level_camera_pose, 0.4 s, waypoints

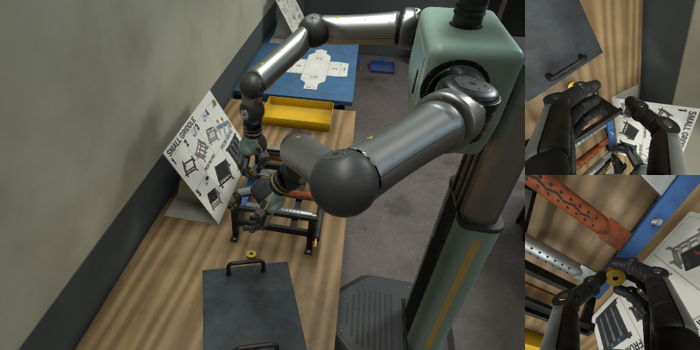R -35 822 1068, 0 100 1, -90 1 -44, 23, tips 0 -17 144, 23 7 142, 0 24 147, -23 7 142. L -54 739 768, -60 79 14, -71 -61 35, 36, tips 0 28 145, 23 -25 147, 0 -26 147, -23 -26 147. Base. Camera 933, 0 62 79, 100 1 0
R491705517500600501410501456023t500500500i500500500m500500500r500500500 L486685442440579514429439535036t500500500i500500500m500500500r500500500 B500500500

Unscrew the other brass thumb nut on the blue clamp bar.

R490705517501600500479500402009t500505498i500507503m500487497r500508503 L486685442440579514429439535037t500501500
